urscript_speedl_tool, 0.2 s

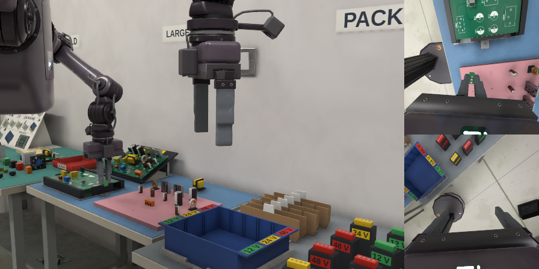R 14 88 596, 0 100 0, 24 0 -97, 110. L -301 343 1271, 1 100 0, 82 -1 58, 11. Base. Camera 409, 0 16 99, 100 0 0

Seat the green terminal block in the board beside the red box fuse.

speedl(in_tool([-0.002, 0.000, -0.001, 0.00, 0.00, 0.00]), a=5) # right
rq_move(0) # right
speedl(in_tool([0.133, -0.041, -0.008, 0.00, -0.01, 1.38]), a=5) # left
rq_move(240) # left
set_base([0.000, 0.000, 0.00])
